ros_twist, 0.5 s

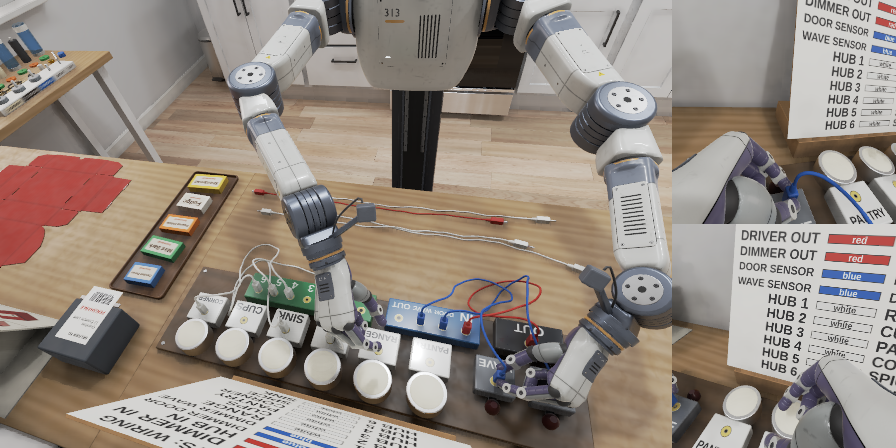R 769 29 924, 1 58 -82, 100 -2 0, 14, tips 15 27 124, 15 67 125, 6 43 74, -10 40 66, -21 39 60. L 775 230 871, -3 -74 -67, -100 2 2, 0, tips 15 -38 124, 16 -61 125, 7 -45 63, -10 -43 56, -22 -42 51. Base. Camera 1011 91 1485, -61 -25 -75, -25 96 -12

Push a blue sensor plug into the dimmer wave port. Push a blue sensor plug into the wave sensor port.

right_twist: {linear: {x: 0.000, y: 0.000, z: 0.000}, angular: {x: 0.00, y: 0.00, z: 0.00}}
right_gripper: {position: 0.014}
right_thumb: {thumb_x: 0.000, thumb_y: 0.000, thumb_z: 0.000}
right_index: {index_x: 0.000, index_y: 0.000, index_z: 0.000}
right_middle: {middle_x: 0.000, middle_y: 0.000, middle_z: 0.000}
right_ring: {ring_x: 0.000, ring_y: 0.000, ring_z: 0.000}
right_little: {little_x: 0.000, little_y: 0.000, little_z: 0.000}
left_twist: {linear: {x: -0.001, y: -0.003, z: -0.024}, angular: {x: 0.00, y: 0.00, z: 0.00}}
left_gripper: {position: 0.000}
left_thumb: {thumb_x: 0.002, thumb_y: -0.020, thumb_z: -0.010}
left_index: {index_x: 0.004, index_y: 0.019, index_z: -0.010}
left_middle: {middle_x: 0.000, middle_y: 0.000, middle_z: 0.000}
left_ring: {ring_x: 0.000, ring_y: 0.000, ring_z: 0.000}
left_little: {little_x: 0.000, little_y: 0.000, little_z: 0.000}
cmd_vel: {linear: {x: 0.000, y: 0.000}, angular: {z: 0.000}}
